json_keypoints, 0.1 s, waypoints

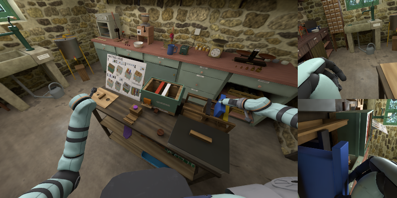R 476 -555 1069, 59 -39 -71, 55 83 0, 11, tips 13 24 104, 13 57 105, 6 37 54. L 497 300 1135, 57 -5 -82, -19 -98 -7, 23, tips 14 -14 91, 14 -64 91, 5 -36 62. Base. Head -6 45. Camera 75 -11 1565, 70 -8 -71, -11 -99 0
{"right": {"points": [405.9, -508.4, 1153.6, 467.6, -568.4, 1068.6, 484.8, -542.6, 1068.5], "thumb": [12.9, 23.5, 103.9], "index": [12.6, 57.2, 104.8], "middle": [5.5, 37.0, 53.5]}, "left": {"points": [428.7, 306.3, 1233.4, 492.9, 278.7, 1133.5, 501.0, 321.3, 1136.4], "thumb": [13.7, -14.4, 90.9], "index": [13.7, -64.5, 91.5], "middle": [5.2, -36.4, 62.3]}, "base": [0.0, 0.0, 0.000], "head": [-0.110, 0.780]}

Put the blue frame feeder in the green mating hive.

{"right": {"points": [407.4, -506.4, 1202.6, 472.3, -561.4, 1117.4, 483.3, -544.8, 1117.4], "thumb": [15.4, 48.0, 94.6], "index": [17.0, 32.4, 95.0], "middle": [5.5, 37.5, 53.2]}, "left": {"points": [428.0, 307.1, 1232.8, 492.7, 278.8, 1133.3, 501.0, 322.4, 1136.2], "thumb": [13.7, -14.3, 90.9], "index": [12.9, -65.4, 92.1], "middle": [5.2, -36.4, 62.4]}, "head": [-0.110, 0.772]}
